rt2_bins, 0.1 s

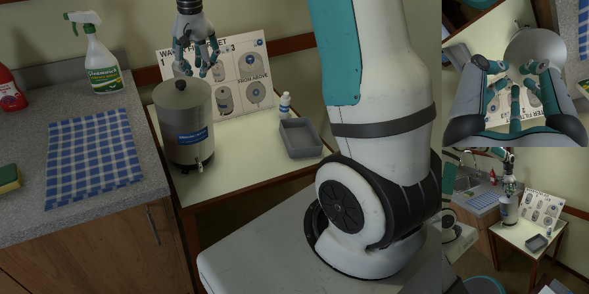R 619 -51 340, 0 0 -100, 100 -4 0, 38, tips 0 -32 145, 23 -7 144, 14 20 144, -14 20 144, -23 -8 144. Base. Camera -35 282 741, 62 -38 -69, -55 -84 -4

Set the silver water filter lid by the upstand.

0 132 132 128 128 128 113 192 128 132 126 121 130 125 124 122 125 132 122 125 135 130 125 128 128 128
